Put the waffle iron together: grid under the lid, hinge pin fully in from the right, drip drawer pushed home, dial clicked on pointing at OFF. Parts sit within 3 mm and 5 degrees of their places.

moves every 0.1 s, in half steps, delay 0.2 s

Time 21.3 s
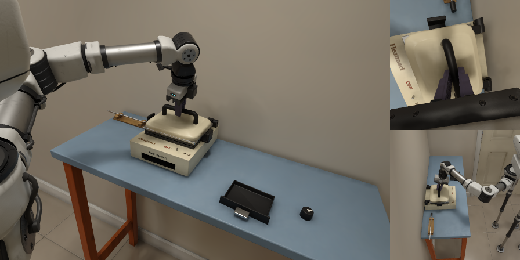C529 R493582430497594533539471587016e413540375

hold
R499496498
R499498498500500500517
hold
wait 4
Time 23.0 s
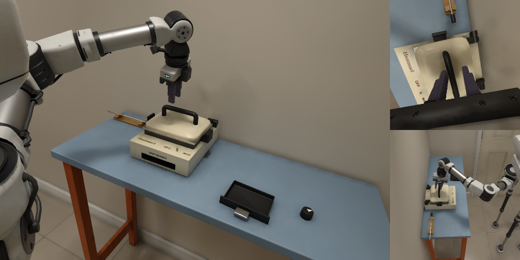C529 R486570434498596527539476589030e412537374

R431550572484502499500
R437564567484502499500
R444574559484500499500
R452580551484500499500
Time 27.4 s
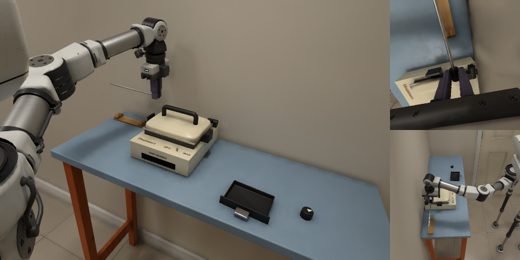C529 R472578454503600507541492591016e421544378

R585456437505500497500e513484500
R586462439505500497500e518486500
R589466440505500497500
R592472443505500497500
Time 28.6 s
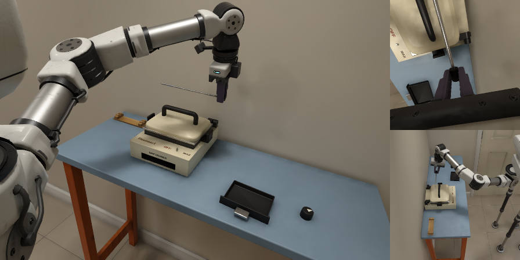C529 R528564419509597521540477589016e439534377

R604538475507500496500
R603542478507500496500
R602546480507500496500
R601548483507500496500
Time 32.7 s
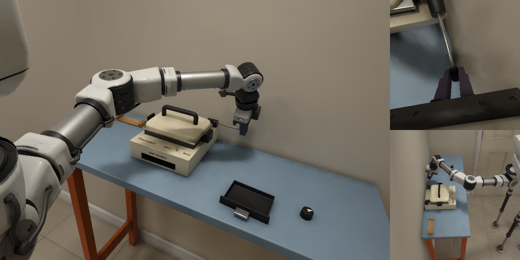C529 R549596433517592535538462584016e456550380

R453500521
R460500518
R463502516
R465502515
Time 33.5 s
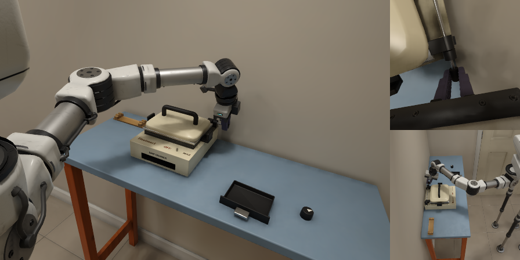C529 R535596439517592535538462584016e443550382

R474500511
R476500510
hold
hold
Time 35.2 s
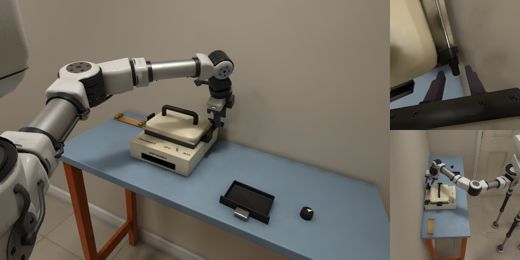C529 R529589439517592535539462584048e438547381

R505462451501536515500
R506484432499538516500
R508496422501538515500
R509506415501538515500
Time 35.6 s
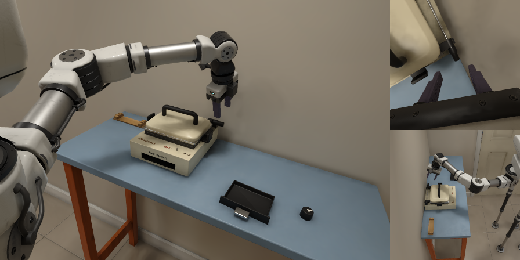C529 R529578431516593532559465573054e437540379

R511510410500540513500
R510512408498540514500
R510514408498540514500e500502500
R512514407500538513500e504502500
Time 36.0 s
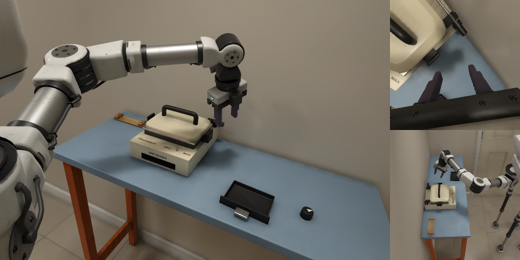C529 R531579413515595529580472553054e435538379

R511514405500538513500
R509512406500540513500
R509512406497540513500
R510514408497540513500
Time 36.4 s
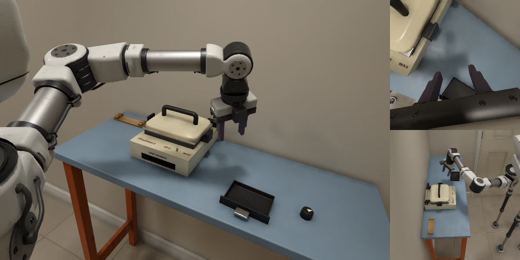C529 R533582394512596525594480529054e435537378

R512514407497540513500
R512514407499540512500
R510516408498540510500
R509518411498540510500
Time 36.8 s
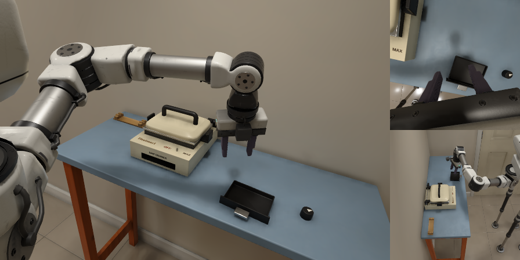C529 R534584375511597521599489501054e438537378

R509520415496540511500
R511526423496540511500
R509532437497538508500
R506542463498532505500
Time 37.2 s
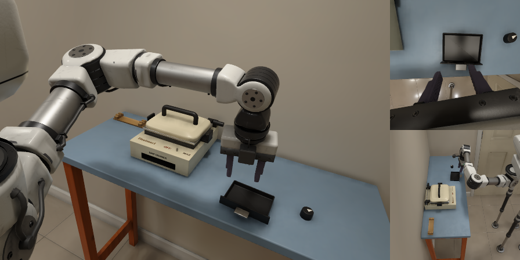C529 R536588357509598518596496473054e445537378

R504544487498526505500
R503530501
R502512504499506503500
hold
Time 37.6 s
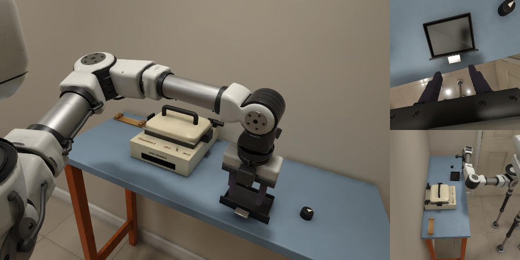C529 R537596351508599515588500453054e449541379

R500500500500500500500
R500504500
R502526504
R504552509
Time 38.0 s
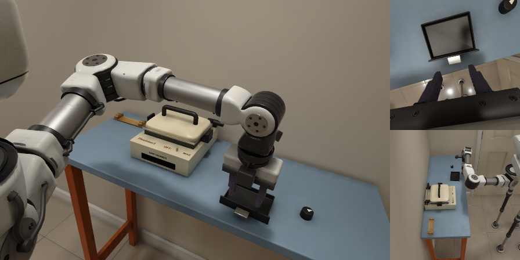C529 R537597351507599515588501452054e450542379

R505570511
R505568511
R504552507
R503534505
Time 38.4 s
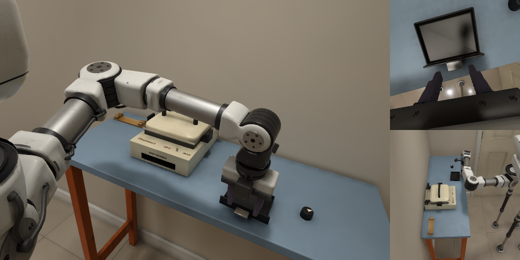C529 R538608353507599515588501452054e450546380

R501516502
R501506502
hold
R500500500500500500460
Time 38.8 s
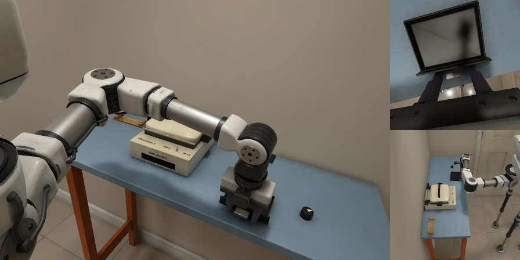C529 R539614354507599515588501452054e451550381

R500500500500500500460
R500500500500500500460
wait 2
R500500500500500500460
R500500500500500500490
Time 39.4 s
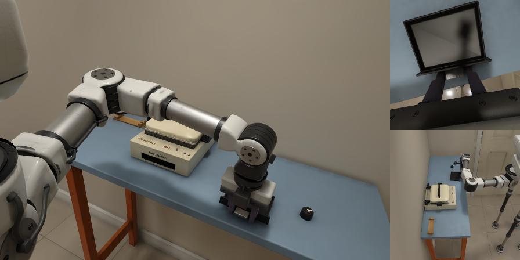C529 R539614354507599515588501452036e451550381

R500500500500500500490
R500500500500500500490
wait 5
R500476500
R498448501
R494424501e487468496
R483416497500498500500e479466495
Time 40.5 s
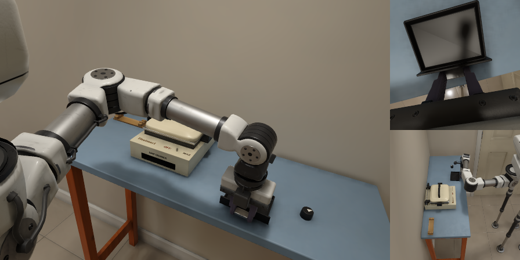C529 R539613354507599515588501452035e451549381

R453428495e453472496
R418448492500496500500
R396464489
R392474489500496500500
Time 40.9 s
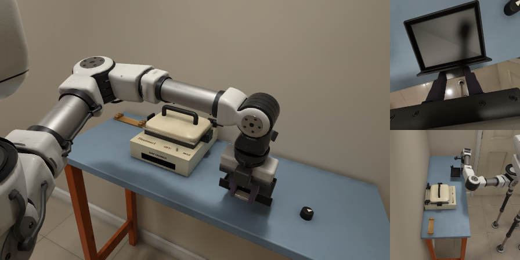C529 R534597353508599515588500453035e446542380

R388484491
R386490496
R387498503498498501500
R389508511498496501500
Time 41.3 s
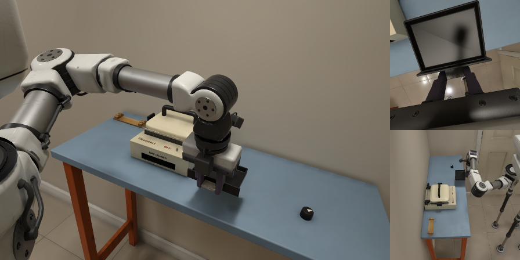C529 R513591352508599515589500455035e425541378

R393520522
R398530533501496502500
R407542542
R415548549501496502500
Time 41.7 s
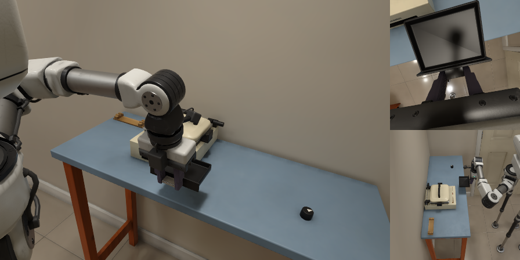C529 R490592355507599514590500456035e399546371

R424552554
R436552550500498500500
R461550542
R485542532
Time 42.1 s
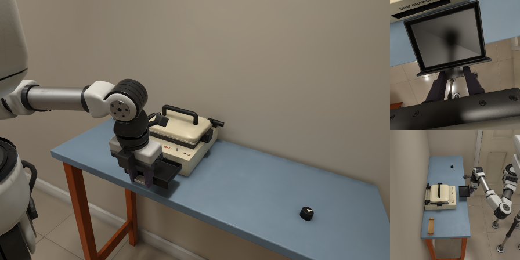C529 R472602365506599514591500458035e379558359

R498526519
hold
R500500500
hold
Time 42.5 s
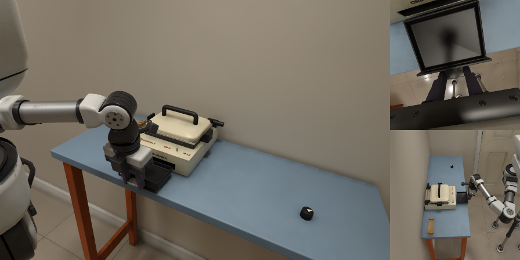C529 R467611372506599514591500459035e374564354

hold
R502498504
R503498510
R504498512
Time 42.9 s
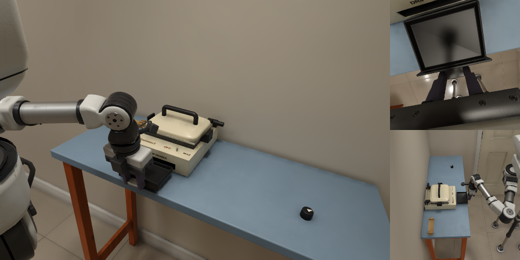C529 R467611372506599514591500459035e374564354

R505500511
R505500511
R505500511
R505500511
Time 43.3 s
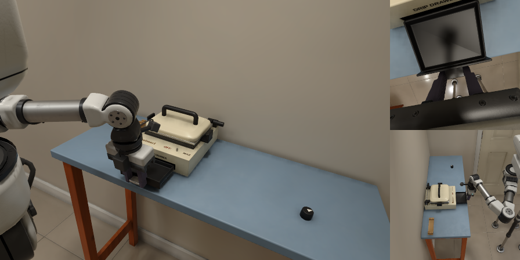C529 R468611374506599514591500459035e375564355

R505500511
hold
R503500505
hold
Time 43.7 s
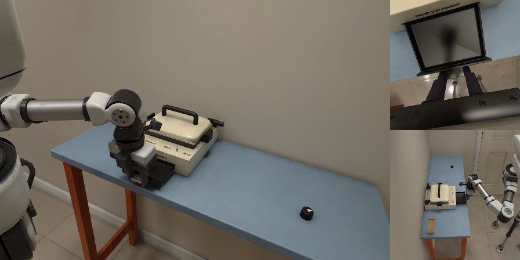C529 R469611376506599514591501459035e376564356

hold
R509500522
R518500540
R522500554
R523500555
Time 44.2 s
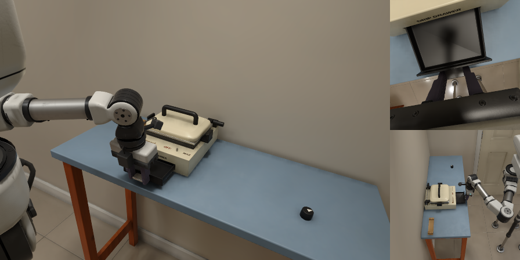C529 R470610378506599514591500459035e377563357

R523500555e528504529
R522500554e528506524
R519500547
R517500538
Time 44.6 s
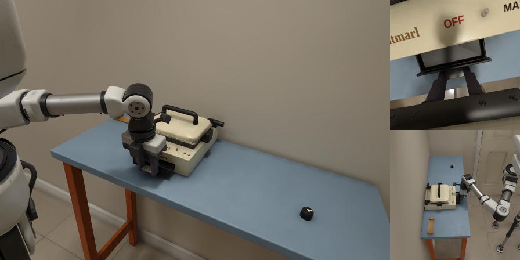C529 R475610388506599514591500459035e382563362

R512500530
R509500522
hold
hold
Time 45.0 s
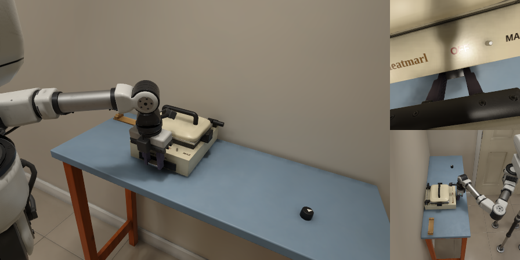C529 R477610394506599514591500459035e386563365

R500500504
R498500501502500499513
R497500499
hold
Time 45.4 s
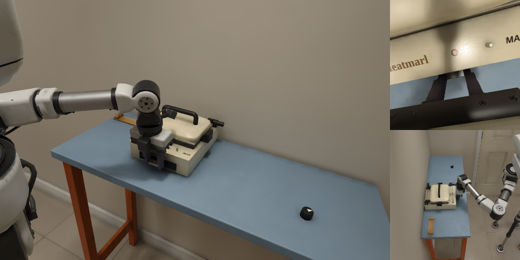C529 R477610394506599514591500459035e386563365

hold
R500494500
R498474496
R503450492498498501496
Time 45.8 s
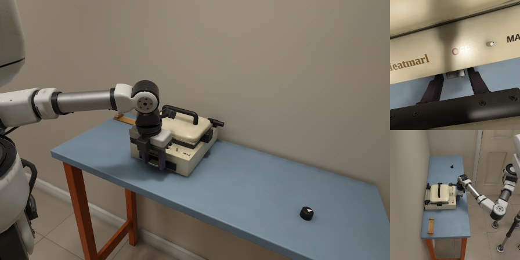C529 R477610394506599514591500459048e386563365

R523440484496496500500
R551440481493492499500
R577452480490488498500
R594460478488486499500
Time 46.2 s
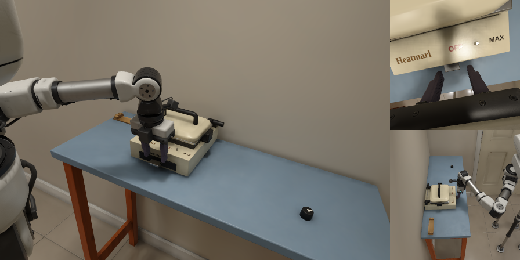C529 R480601392506599513592499461044e387559366

R601464474487484500500
R604464475487484500500
R604466475487484497500
R604470475487484497500
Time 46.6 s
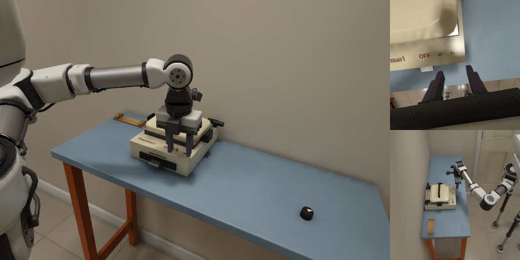C529 R499592387505600505596496471044e404552375

R606474474488482499500
R607480473487482500500
R607486473487484500500
R606490476487484500500
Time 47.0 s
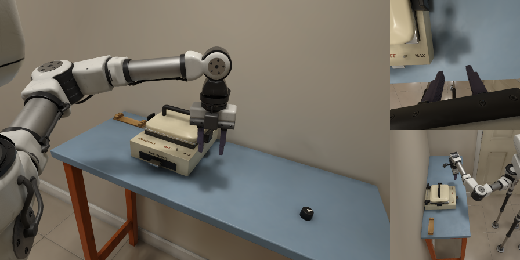C529 R520586381506600497598494483044e425547380

R608494475489484501500
R607500473489484501500
R607506473489484501500
R608510475487484502500
